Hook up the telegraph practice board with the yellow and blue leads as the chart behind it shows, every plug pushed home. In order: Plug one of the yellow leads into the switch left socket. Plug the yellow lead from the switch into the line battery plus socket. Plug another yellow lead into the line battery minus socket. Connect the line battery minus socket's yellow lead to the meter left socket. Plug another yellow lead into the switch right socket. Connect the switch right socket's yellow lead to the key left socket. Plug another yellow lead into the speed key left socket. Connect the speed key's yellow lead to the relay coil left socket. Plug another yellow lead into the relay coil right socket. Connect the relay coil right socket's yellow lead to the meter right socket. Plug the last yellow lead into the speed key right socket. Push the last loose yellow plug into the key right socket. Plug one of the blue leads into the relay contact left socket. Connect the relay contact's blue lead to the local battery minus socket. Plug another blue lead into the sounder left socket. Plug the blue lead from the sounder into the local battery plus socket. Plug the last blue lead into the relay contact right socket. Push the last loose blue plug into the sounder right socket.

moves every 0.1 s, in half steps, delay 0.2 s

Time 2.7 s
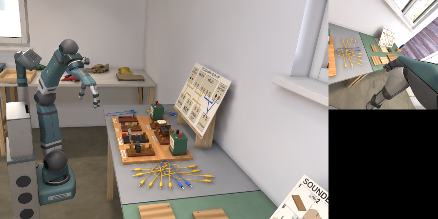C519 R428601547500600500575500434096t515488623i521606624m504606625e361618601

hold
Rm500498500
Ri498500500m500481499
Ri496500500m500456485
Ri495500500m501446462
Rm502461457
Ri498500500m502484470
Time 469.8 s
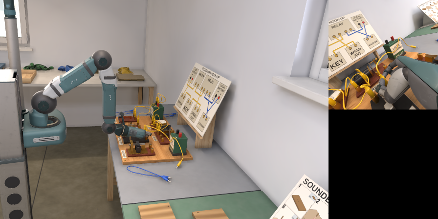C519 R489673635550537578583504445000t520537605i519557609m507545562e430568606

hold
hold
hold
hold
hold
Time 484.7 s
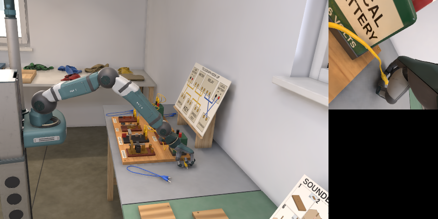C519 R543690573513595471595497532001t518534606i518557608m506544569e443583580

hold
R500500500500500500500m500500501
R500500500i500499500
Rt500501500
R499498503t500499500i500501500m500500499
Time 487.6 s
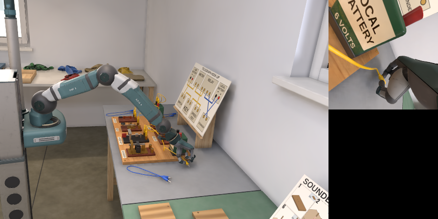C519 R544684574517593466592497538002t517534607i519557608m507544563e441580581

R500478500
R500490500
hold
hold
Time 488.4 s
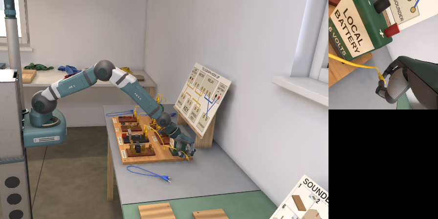C519 R543676575517593466592497539002t518534607i518557608m507545563e439575581

R464422551511504496500
R458416557519510492500
R455418563525514491500
R455422563527516492500
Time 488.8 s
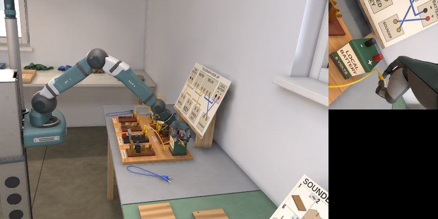C519 R536661585519594472592492537002t518534607i518557608m507545563e430563585

R455430563530516493500
R454436566533518493500
R452442567536518492500
R451452568538518491500
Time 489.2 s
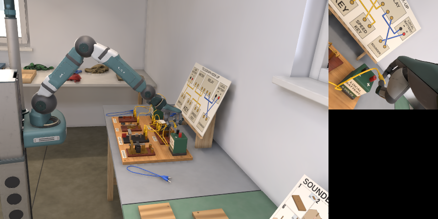C519 R526644600524597490595479523002t518534607i518557608m507545563e416550589

R451460568539516492500
R451468568540516494500
R451476568543514495500
R451484568545514496500
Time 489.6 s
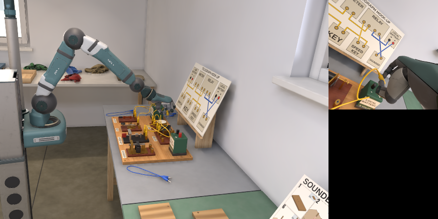C519 R515634615530594515595469502002t518534607i518557608m507545563e403543591

R451494570546512497500
R450504571545510498500
R450516571546508500500
R451526572546506500500
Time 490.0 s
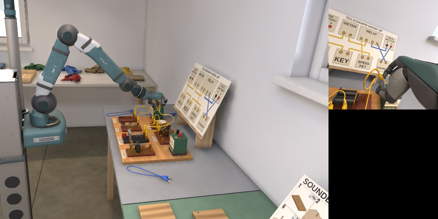C519 R504631630536583542593469482002t518534607i518557608m507545563e395540593

R451538572544502501500
R451548572541500505500
R450560571540498506500
R451570570537496505500
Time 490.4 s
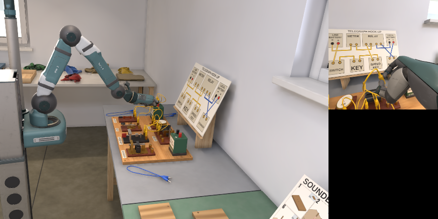C519 R494637646537565566593478470002t518534607i518557608m507545563e396541597

R455580568531494506500
R459584563523492505500
R465580553515492503500
R471568543505492502500
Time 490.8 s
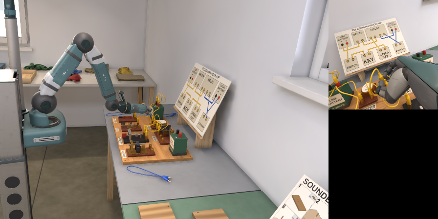C519 R483652661532548581594490468002t518534607i518557608m507545563e408549608

R480550529500492500500
R485534519500494500500
R491522512
R496512509500498500500
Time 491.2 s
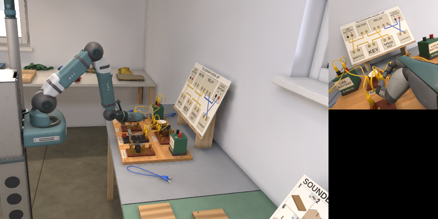C519 R478665669527545585596492473002t518534607i518557608m507545563e418560619

R498506505
hold
hold
hold
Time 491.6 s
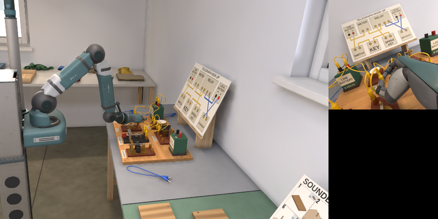C519 R477668671526545586596492475002t518534607i518557608m507545563e419563621

R500504500
R500510500t502521486i504484490
R500512500
R500510500
R500508500
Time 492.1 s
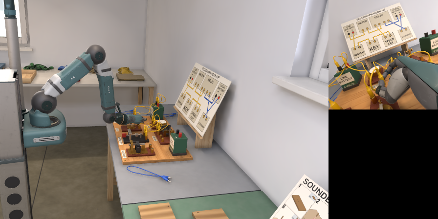C519 R477669671526545586596492475002t518534607i518557608m507545563e420564621

R500506500
R500506500
R499506498
R500504500
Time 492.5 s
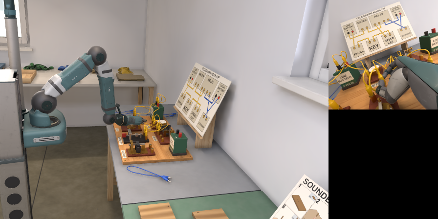C519 R477671671526545586596492475002t519535607i518557608m507545563e421566622

R500502500
hold
R500502500
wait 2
R500504500
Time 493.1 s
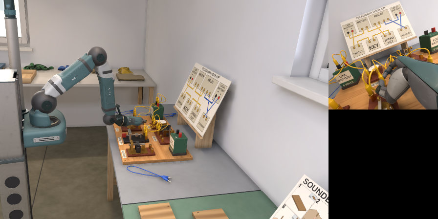C519 R477671671526545586596492475002t519535607i518557608m507545563e421566623

R500506500
R499508498
R499510498
R500512500
R500514500
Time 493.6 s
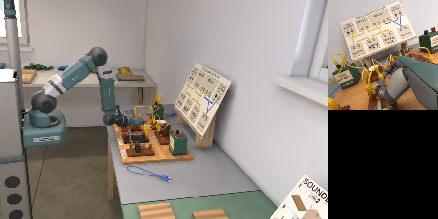C519 R477672671526544586596492475001t520535607i518557608m507545563e422567623

R498514501t499519486i504483489
R500512500
hold
hold
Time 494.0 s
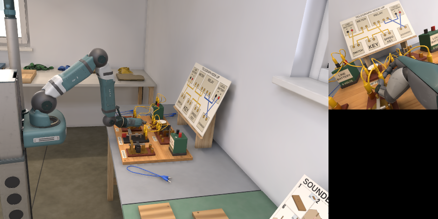C519 R477674671526544586596492475001t521535607i518557608m507545563e423568623

R498510501501500502500t499522484i504481487
R498514501t499524481i505479485
R498518501
R498522501
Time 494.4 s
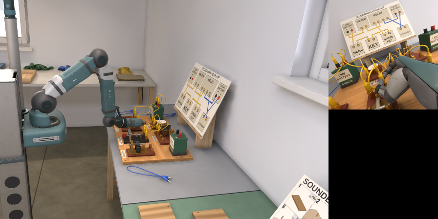C519 R477674671526544586596492475001t521535607i519557608m507545563e423569624

R498522501i505478484
R499522498t500522485i505478483
hold
hold
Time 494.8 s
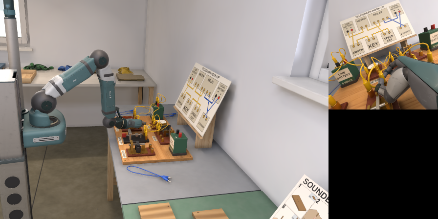C519 R477675671526544586596492475000t522537605i519557608m507545563e424570624

hold
R497508499
R497502499
R497500499
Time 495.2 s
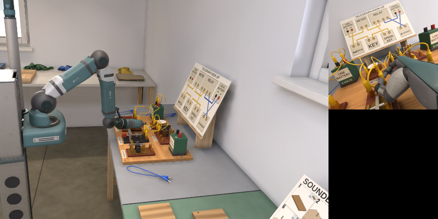C519 R477675671526544586596492475000t523537605i519557608m507545563e424571625

hold
hold
hold
R500500500500500500500
hold
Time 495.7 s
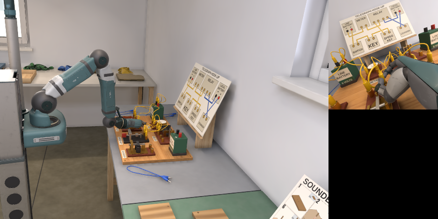C519 R477675671526544586596492475000t522537605i519557608m507545563e423570624

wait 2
Rt499518489i504482488
Rt499506497i501493497
Rt500499500i500501500
Rt500497500i500503500
Rt501495501i500505499
Rt498494500i500506499m500499505
Rt496496501i499504500m500498507
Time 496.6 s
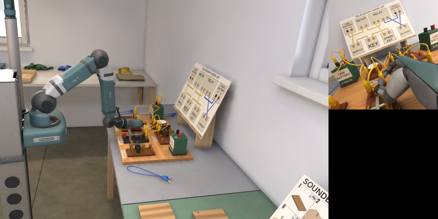C519 R476675671526544586596492475003t522534606i518560608m507545563e423570624

Rt496499500i499501500m500498507
Rm499500506
Rm499500505
Rt499500500m500500502
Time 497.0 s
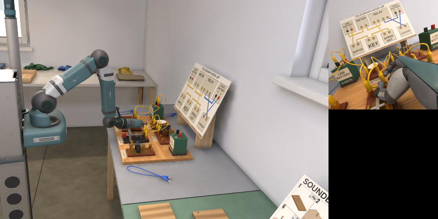C519 R477675671526544586596492475009t519530606i518564608m507543570e423570624

R500494500497500504500m500500502
R499486498497500506500
R499482498495500507500
R502482499494500506500
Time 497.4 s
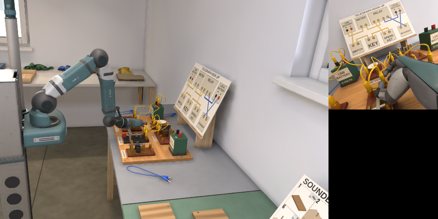C519 R477674671525546585597494475008t518530606i518564608m506543574e423569624

R503482501494500506500
R502482499495500507500
R502480499497500506500
R502482499496500505500
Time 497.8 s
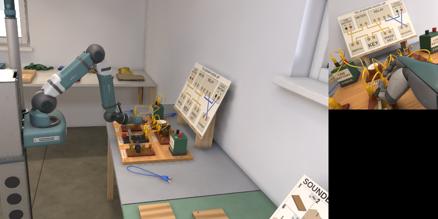C519 R477671671523550583597497475008t518530606i518564608m506543574e419563621

R502490499
R500496500498500501500
hold
hold
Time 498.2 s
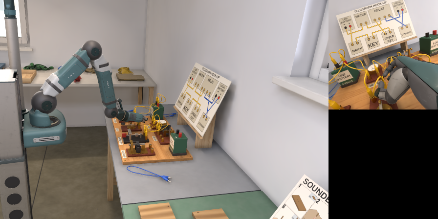C519 R477668671521553582597500475008t518530606i518564608m506543574e416559619

Rt500505500i501495500
hold
Ri501495500
Ri500495500
Rt500501500i500495500
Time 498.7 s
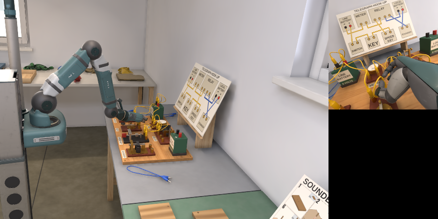C519 R477668671521553582597500475003t518534606i518560608m506543574e416559619

Rt500502500i501495500
Rt500502500i501495499
Rt500503500
Rt500503500i500499500
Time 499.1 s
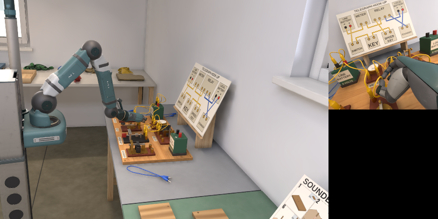C519 R477668671521553582597500475000t518536606i519555608m506543574e416559619

Rt500507496i501492495m500500499
Rt502515490i503484489m500500497
Rt503521485i505478483
Rt503521485m500500497
Rt502518488i504482486m500500497
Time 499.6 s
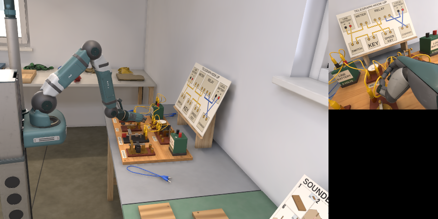C519 R477668671521553582597500475000t518538606i519552608m506543573e416559619

Rt501516490i503484488m500500497
Rt501514493i503486491m500500497
Rt500511494i502488492
R500504500t500508496i502491494m500501498
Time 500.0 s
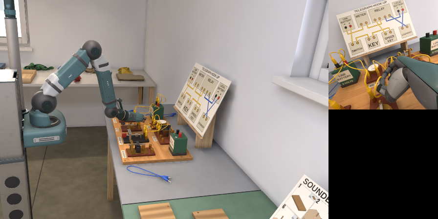C519 R477668671521553582597500475000t519539605i520551608m506543569e416558619

R498508501t500506497i501493496m500501500
R496512502t500503499i501496498m500500502
R496516502m500500503
R498518501
R498522501499500503500t499504499i500494497
